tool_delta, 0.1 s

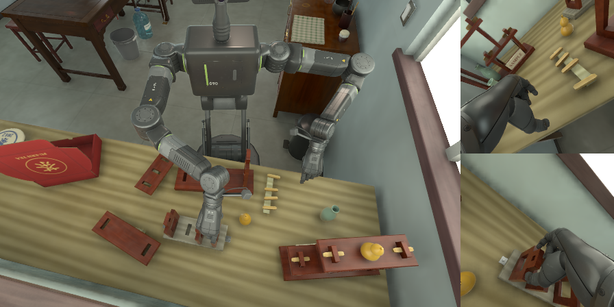R -56 807 169, 0 100 0, -20 0 -98, 38, tips 15 11 124, 15 83 126, 6 44 75, -10 40 66, -21 39 60. L 308 875 415, 0 100 0, 24 0 97, 38, tips 15 -10 125, 15 -83 125, 6 -44 74, -10 -40 66, -21 -39 60. Base. Camera 947, -1 86 51, 100 1 0

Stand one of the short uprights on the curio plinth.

R499500505500500500499t500501500i500500500m500500500r500500500l500500500 L500500500500500500499t500500500i500500500m500500500r500500500l500500500 B500500500
